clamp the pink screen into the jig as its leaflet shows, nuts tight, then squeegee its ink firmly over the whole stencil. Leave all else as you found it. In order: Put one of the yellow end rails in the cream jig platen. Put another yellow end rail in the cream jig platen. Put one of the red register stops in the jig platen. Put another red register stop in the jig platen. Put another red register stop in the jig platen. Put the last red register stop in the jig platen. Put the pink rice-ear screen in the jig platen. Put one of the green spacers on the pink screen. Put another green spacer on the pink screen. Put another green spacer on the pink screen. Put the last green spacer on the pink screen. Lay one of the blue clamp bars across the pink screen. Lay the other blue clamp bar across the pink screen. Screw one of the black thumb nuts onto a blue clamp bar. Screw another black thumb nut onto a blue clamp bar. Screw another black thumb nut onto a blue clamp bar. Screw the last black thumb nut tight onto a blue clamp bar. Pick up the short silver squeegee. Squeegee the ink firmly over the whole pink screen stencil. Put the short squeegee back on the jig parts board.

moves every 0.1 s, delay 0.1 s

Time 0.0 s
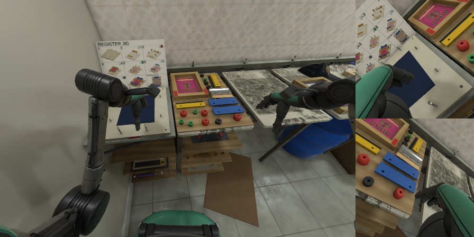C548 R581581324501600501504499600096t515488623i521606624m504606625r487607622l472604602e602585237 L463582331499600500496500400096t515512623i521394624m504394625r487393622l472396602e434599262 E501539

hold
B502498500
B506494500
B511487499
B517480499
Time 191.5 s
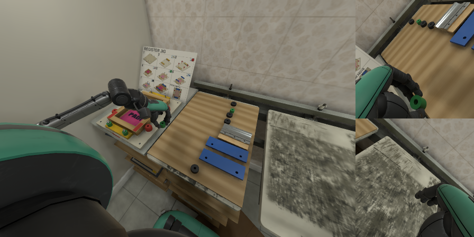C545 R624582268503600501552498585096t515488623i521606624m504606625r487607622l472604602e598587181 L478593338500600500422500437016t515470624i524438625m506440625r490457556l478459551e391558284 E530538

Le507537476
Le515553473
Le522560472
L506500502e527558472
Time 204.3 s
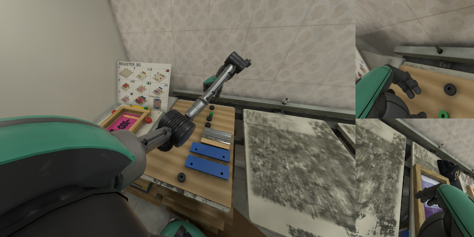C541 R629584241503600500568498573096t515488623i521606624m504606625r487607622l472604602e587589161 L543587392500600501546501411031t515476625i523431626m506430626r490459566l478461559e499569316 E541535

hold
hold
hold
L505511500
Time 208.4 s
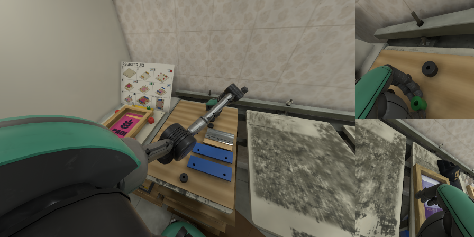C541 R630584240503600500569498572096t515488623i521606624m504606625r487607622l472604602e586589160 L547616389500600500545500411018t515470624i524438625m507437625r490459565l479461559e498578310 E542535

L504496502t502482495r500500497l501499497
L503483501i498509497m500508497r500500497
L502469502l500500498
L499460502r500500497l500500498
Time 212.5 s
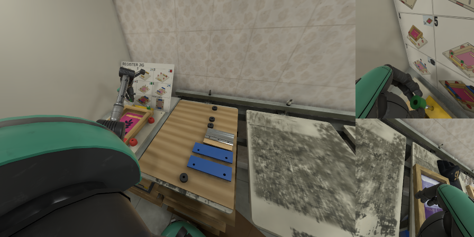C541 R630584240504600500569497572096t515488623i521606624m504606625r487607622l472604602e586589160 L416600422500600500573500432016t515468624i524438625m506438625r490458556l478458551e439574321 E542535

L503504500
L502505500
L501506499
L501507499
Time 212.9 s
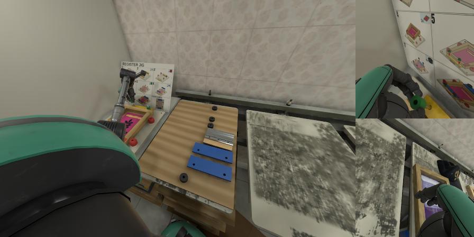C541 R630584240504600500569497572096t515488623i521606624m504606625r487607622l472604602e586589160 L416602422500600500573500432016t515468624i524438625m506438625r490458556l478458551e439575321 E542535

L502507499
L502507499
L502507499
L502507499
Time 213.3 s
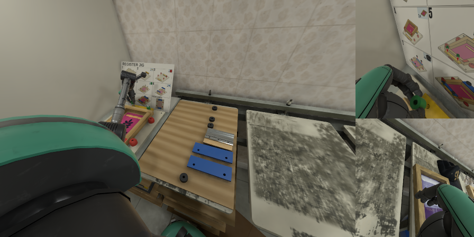C541 R630584240504600500569497572096t515488623i521606624m504606625r487607622l472604602e586589160 L416605422500600500573500432016t515468624i524438625m506438625r490458556l478458551e439576320 E542535

L502506499
L502506499
L502507500
L501507500
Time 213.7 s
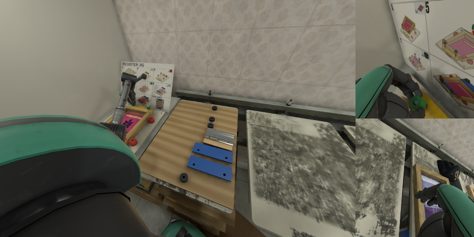C541 R630584240504600500569497572096t515488623i521606624m504606625r487607622l472604602e586589160 L416607422500600500573500432016t515468624i524438625m506438625r490458556l478458551e439576320 E542535

L502506499
L502506499
L502507499
L501506499
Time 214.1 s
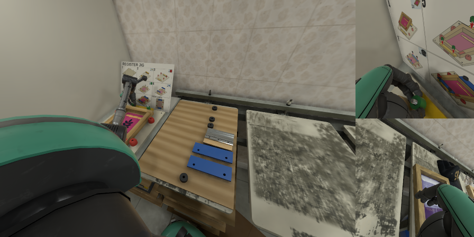C541 R630584240504600500569497572096t515488623i521606624m504606625r487607622l472604602e586589160 L416610422500600500573500432016t515468624i524438625m506438625r490458556l478458551e439577320 E542535

L502504499
hold
hold
Lt500485495r499499500
Lt500493498i499504499m500503499r500499500
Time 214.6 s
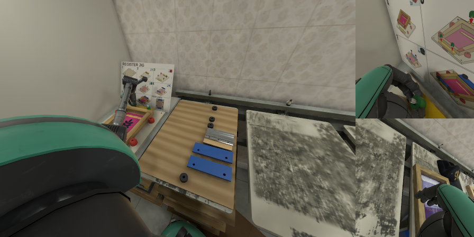C541 R630584240504600500569497572096t515488623i521606624m504606625r487607622l472604602e586589160 L416611422500600500573500432016t515468624i524438625m506438625r490458556l478458551e439578319 E542535

Lt501500500i500499500m500499500r500501500
Lt500501500r500501500
Lt500501500i500498500m500498500
Lt500502500i500498500m500498500
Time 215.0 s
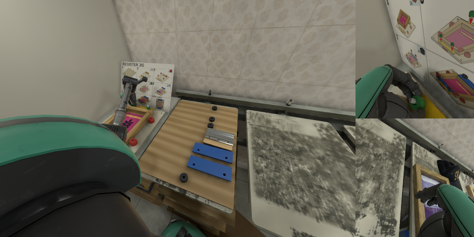C541 R630584240504600500569497572096t515488623i521606624m504606625r487607622l472604602e586589160 L416611422500600500573500432019t515470624i524436625m506436625r490458556l478458551e439578319 E542535

Lt500503500i500497500m500497500
Lt500509500i500491500m500492500r500502502l500501501
Lt500513500i500487500m500487500r500501506l501502505
Lt500516500i500485500m500484500r500501505l500502504
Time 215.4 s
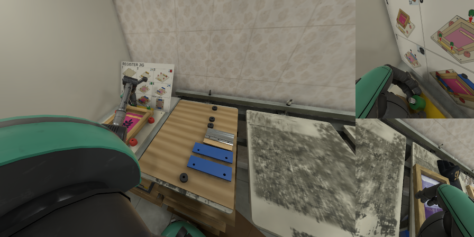C541 R630584240504600500569497572096t515488623i521606624m504606625r487607622l472604602e586589160 L416611422500600500573500432032t515476624i524430625m506430625r490459557l478459551e439578319 E542535

Lt500511500l501502504
Lr500500502l501501504
Li500498500r500500502
Lr500500502l500500503
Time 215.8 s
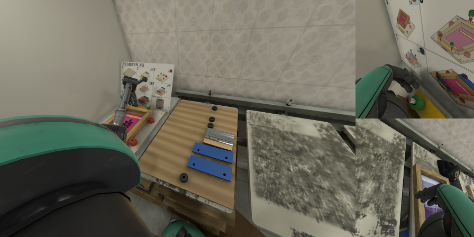C541 R630584240504600500569497572096t515488623i521606624m504606625r487607622l472604602e586589160 L416611422500600500573500432058t515489625i524417625m506416625r490460562l479461557e439578319 E542535

L501500499r500500502
L501492499r500500502
L502480499r500500502
L505467498500504500500
L509459496500512500500
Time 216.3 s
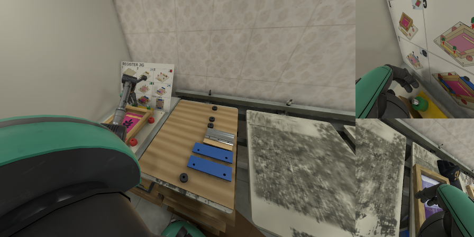C541 R630584240504600500569497572096t515488623i521606624m504606625r487607622l472604602e586589160 L416607422500600500573500432058t515490624i524417625m506416625r490460565l478461559e439577320 E542535

L514465494500523500500
L519480491500533500500
L522494488500540500500
L523499488500543500500
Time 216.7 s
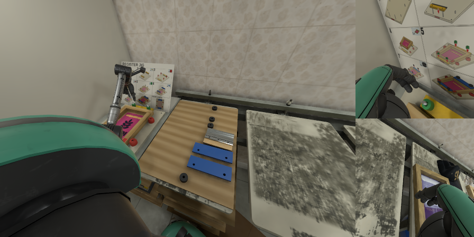C541 R630584240504600500569497572096t515488623i521606624m504606625r487607622l472604602e586589160 L421594420500600501551500414058t515490624i524417625m506416625r490460566l478461559e435577318 E542535

L524500488500544500500
L526500487500543500500
L529500485499543500500
L532500483499543500500
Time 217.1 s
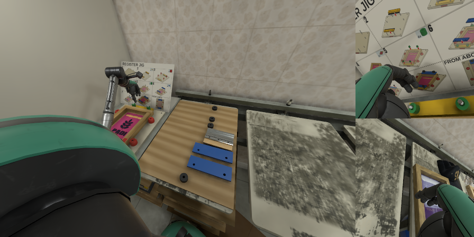C541 R630584240504600500569497572096t515488623i521606624m504606625r487607622l472604602e586589160 L430593415500600501493501400058t515490624i524417625m506416625r490460566l478461559e431580313 E542535

L535499481499544499500
L539500479499544499500
L542499477499543499500
L544499475499543499500
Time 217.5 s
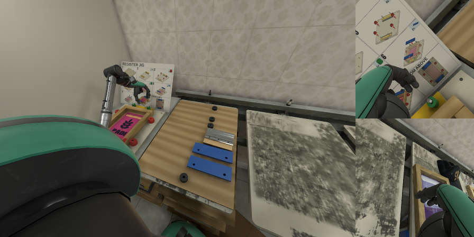C541 R630584240504600500569497572096t515488623i521606624m504606625r487607622l472604602e586589160 L443593407500600500437500422058t515490624i524417625m506416625r490460566l479461559e430579313 E542535

L545499473499543499500
L547500470499543500500
L549499468499543500500e493486506
L551499465499544500500e484478506
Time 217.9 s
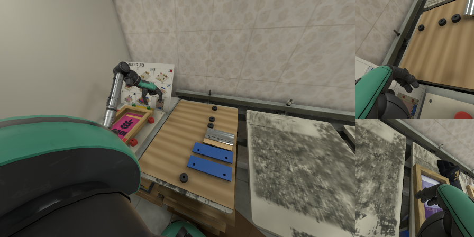C541 R630584240504600500569497572096t515488623i521606624m504606625r487607622l472604602e586589160 L460592396500600501404500471058t515490624i524417625m506416625r490460566l479461559e433578316 E542535

L550499463498543500500e481472507
L551499460498543499500e486472509
L552499458498542499500e492474510
L552500456498541499500e499477511
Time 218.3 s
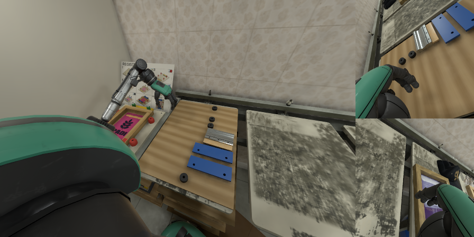C541 R630584240504600500569497572096t515488623i521606624m504606625r487607622l472604602e586589160 L479591380499600501405499531058t515490624i524417625m506416625r490460566l479461559e429569320 E542535

L551499455498539499500e505484510
L549500454498538499500e509488510
L548500452498537500500e511488510
L547500451499536500500e511486510
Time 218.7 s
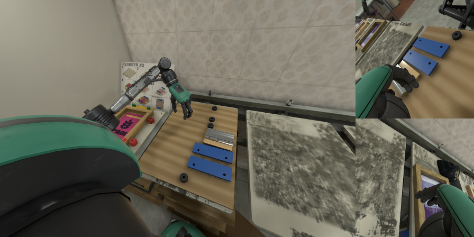C541 R630584240504600500569497572096t515488623i521606624m504606625r487607622l472604602e586589160 L498589361500600501436499577058t515490624i524417625m506416625r490460566l479461559e435563326 E542535

L546500451499534500500e513488509
L544501450498533500500e516489509
L543500449498533500500e518486509
L542500449499532500500e519481509
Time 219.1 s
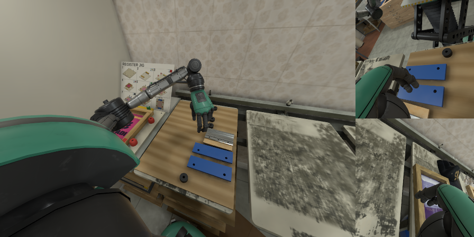C541 R630584240504600500569497572096t515488623i521606624m504606625r487607622l472604602e586589160 L516589340500600501480499598058t515490624i524417625m506416625r490460566l479461559e449560331 E542535

L542499448499531500500e523482508
L541499448499530500500e526480506
L540499449499529500500e528478504
L538499451499527500500e529478501
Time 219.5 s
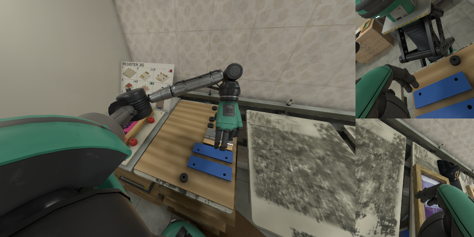C541 R629584240504600500569497572096t515488623i521606624m504606625r487607622l472604602e586589160 L531588318500600500525500597058t515490624i524417625m506416625r490460566l479461559e468553334 E542535

L533500458499523500500e523482499
L526500468499518499500e513484499
L517500481500511499500e499488502
L509501492
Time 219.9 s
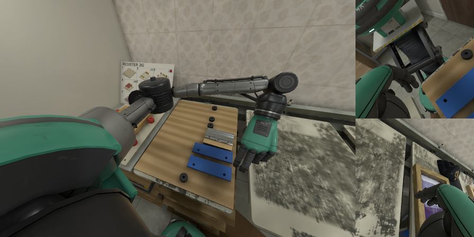C541 R629584240504600500569497572096t515488623i521606624m504606625r487607622l472604602e586589160 L543587300500600500555500583058t515490624i524417625m506416625r490460566l479461559e487545331 E542535

hold
L503501502499500500500
hold
hold
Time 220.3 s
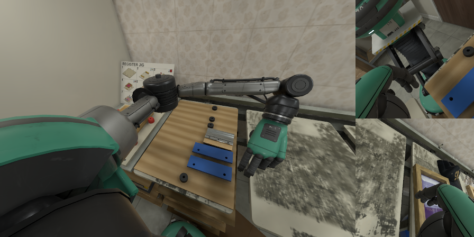C541 R629584240504600500569497572096t515488623i521606624m504606625r487607622l472604602e586589160 L545587298500600500559500581058t515490624i524417625m506416625r490460566l479461559e490544330 E542535

B500500505
B499502520
B498504539
B497508555
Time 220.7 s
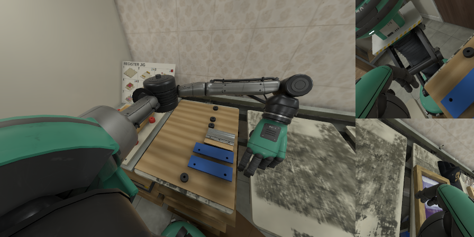C541 R629584240504600500569497572096t515488623i521606624m504606625r487607622l472604602e586589160 L545587298500600500559500581058t515490624i524417625m506416625r490460566l479461559e490544330 E542535

B497510562
B497510559
B498507548
B499504529
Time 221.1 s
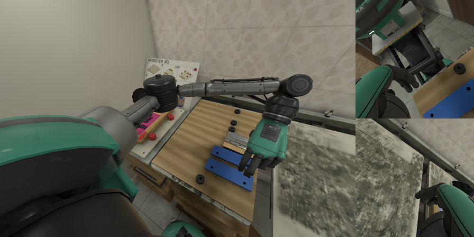C541 R630583240504600500569497572096t515488623i521606624m504606625r487607622l472604602e586589160 L545587297500600500559500581058t515490624i524417625m506416625r490460566l479461559e490544329 E542535

hold
hold
hold
hold
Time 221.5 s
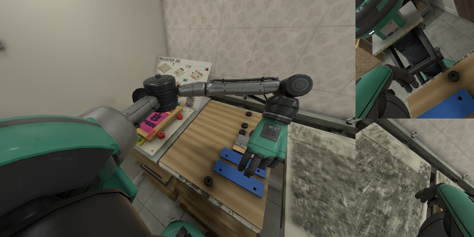C541 R630584240504600500569497572096t515488623i521606624m504606625r487607622l472604602e586589160 L545587297500600500559500581058t515490624i524417625m506416625r490460566l479461559e490544330 E542535

hold
R502502499500500500500 L502501500 E494502
E477506
E457511
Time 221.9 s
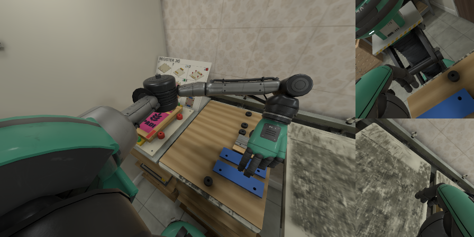C541 R630584240504600500569497573096t515488623i521606624m504606625r487607622l472604602e586589160 L545586297500600500559500581058t515490624i524417625m506416625r490460566l479461559e490544330 E542535

E449513
E460510
hold
hold
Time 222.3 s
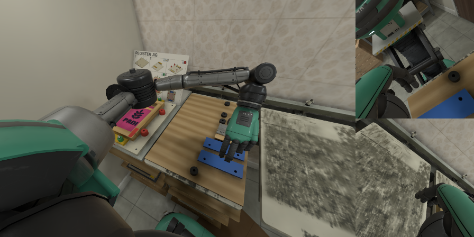C545 R626583263504600501555497583096t515488623i521606624m504606625r487607622l472604602e596588177 L532585305500600500544500590058t515490624i524417625m506416625r490460566l479461559e472543328 E532538

hold
hold
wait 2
L503512503
L504523504498500501500
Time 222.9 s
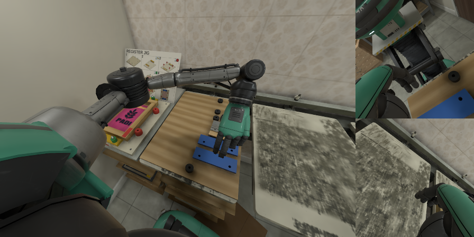C545 R625582267504600501553497585096t515488623i521606624m504606625r487607622l472604602e598588180 L530585306500600500541500591058t515490624i524417625m506416625r490460566l479461559e469543327 E530538

L504532504
L503534504
L502535503
L503534502e476509501
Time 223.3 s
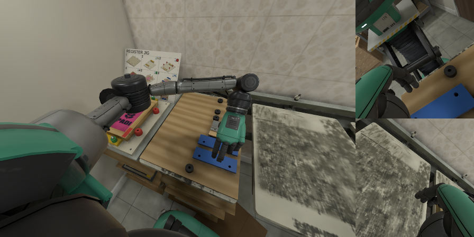C545 R625582267504600501553497585096t515488623i521606624m504606625r487607622l472604602e598588180 L530596307499600498541502591058t515490624i524417625m506416625r490460566l479461559e469548326 E530538

L503532501e477507501
L503528501
L502518502
L502509502
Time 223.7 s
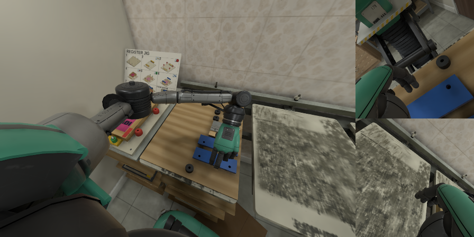C545 R625583267504600501553497585096t515488623i521606624m504606625r487607622l472604602e598588180 L530608307499600499541502591058t515490624i524417625m506416625r490460566l479461559e470553325 E530538

hold
hold
L503501502
hold
L503504502499500500500
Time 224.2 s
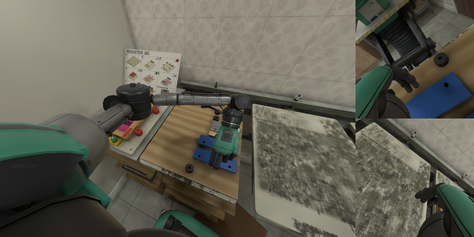C545 R625583267504600501553497585096t515488623i521606624m504606625r487607622l472604602e598588180 L530610308499600499541502591058t515490624i524417625m506416625r490460566l479461559e470554325 E530538

L503509502499499500500
L503514503499498500500
L503516503
L502514502
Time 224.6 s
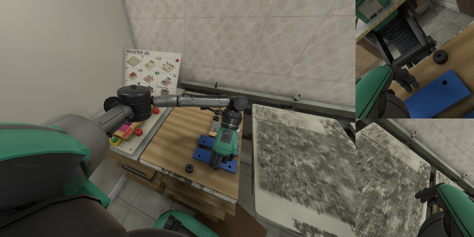C545 R625583267504600501553497585096t515488623i521606624m504606625r487607622l472604602e598588180 L530613308499600498540502592058t515490624i524417625m506416625r490460566l479461559e470555325 E530538

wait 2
L503502502
hold
Lt500495500i500505500m500505500
hold
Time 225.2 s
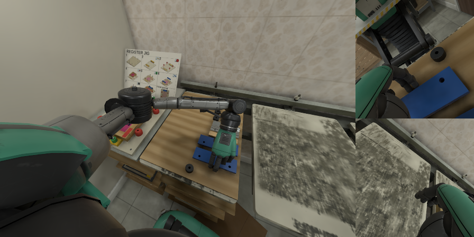C545 R625583267504600501553497585096t515488623i521606624m504606625r487607622l472604602e598588180 L530616308499600498540502592058t515490624i524417625m506416625r490460566l479461559e470556324 E530538

Li500505500m500505500
Lt500500499i500501500m500501500
Lt501489499i499505500m500505499r500500499l500499499
Lt501477497i499510499m500509498r500500497l501500497
Lt502470494i499514498m500513497l501499497
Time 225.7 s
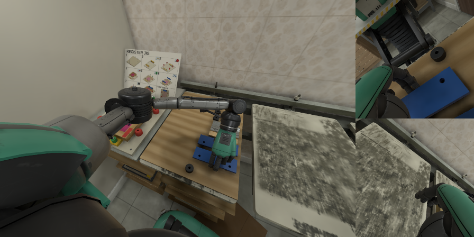C545 R625583267504600501553497585096t515488623i521606624m504606625r487607622l472604602e598588180 L530616308499600498540502592051t515487624i524421626m506421625r490460566l478461559e470556324 E530538

Lr500500497
L503496501t502471493i499516497m500516496r500500497l501500498
L502485501l500500498
L502475502t502471493r500500497l500500498
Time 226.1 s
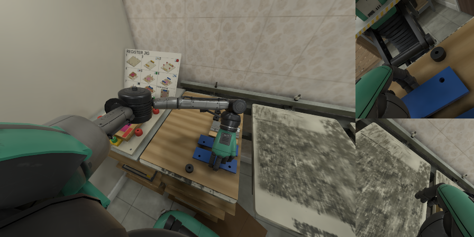C545 R625583267504600501553497585096t515488623i521606624m504606625r487607622l472604602e598588180 L530615308499600498540502592048t515484624i524421626m506421625r490460562l479460556e470556324 E530538

L502470502e474483508
L501467503500498500500m499515496r500499497l500499498e472482508
L498465507500495500500e467482508
L489470516500487501500e453485507
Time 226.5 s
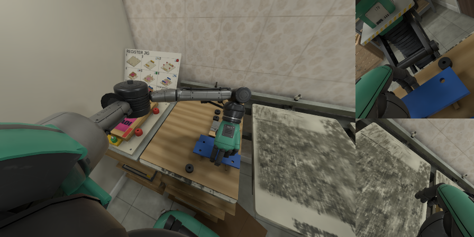C545 R625583267504600501553497585096t515488623i521606624m504606625r487607622l472604602e598588180 L530603308500600498539502592048t515485625i524422625m507421625r490460559l479460554e469551326 E530538

L477479529500477501500r500499498l500499498e435488504
L468488540500467501500e421491499
L463496546500462500500e416493493
L461501547499461500500r499498499e417494486
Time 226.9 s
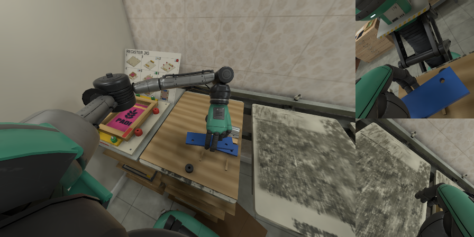C545 R625583267504600501553497585096t515488623i521606624m504606625r487607622l472604602e598588180 L521593318500600498510502599048t515485625i524422625m506421625r490458556l478459551e454546328 E530538

L462502547500460500500e422493480
L462500547500460501500e429492475
L461501547500460501500e436491473
L461501548500461501500
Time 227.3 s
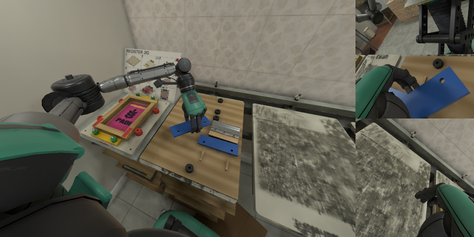C545 R625582267504600501553497585096t515488623i521606624m504606625r487607622l472604602e598588180 L505593337502600498455503589048t515485625i524422625m506421625r490457556l478458551e431544324 E530538

L461502548500461500500
L462501548501460500500
L461502547501460501500
L462501547500461501500
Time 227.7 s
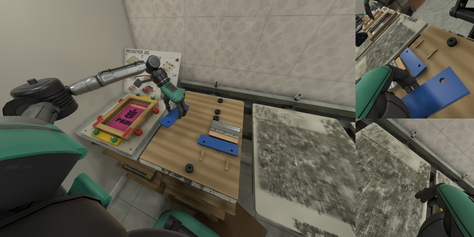C545 R625582267504600501553497585096t515488623i521606624m504606625r487607622l472604602e598588180 L489593356503600499414503552048t515485625i524422625m506421625r490457556l478458551e415542316 E530538

L462501547500461501500t503470492
L462501548500460501500
L462502547500460501500
L462502547501460501500
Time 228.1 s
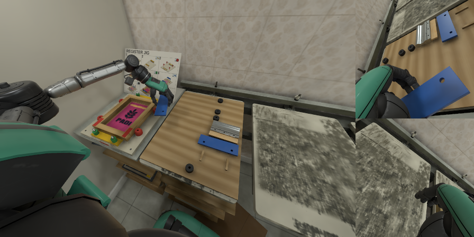C545 R625582267504600501553497585096t515488623i521606624m504606625r487607622l472604602e598588180 L473592376503600500400503498048t515485624i524422625m506421625r490457556l478458551e407540310 E530538

L462502547501460501500
L462501547500461501500
L462502547500461501500
L464503545500461502500e501496502
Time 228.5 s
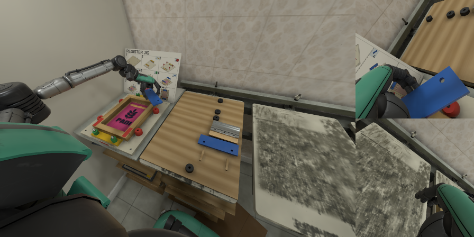C545 R625582267504600501553497585096t515488623i521606624m504606625r487607622l472604602e598588180 L456593395503600501417503445048t515485624i524422625m506421625r490457556l478458551e405539308 E530538

L467505542500463502500
L476510533500471501500
L487520519500483501500
L497521508500493501500
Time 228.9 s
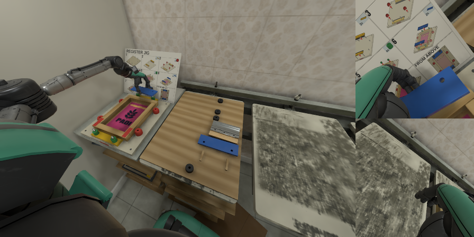C545 R625582267504600501553497585096t515488623i521606624m504606625r487607622l472604602e598588180 L441594412502600502453503412048t515485624i524422625m506421625r490457556l478458551e408539312 E530538

hold
hold
hold
hold
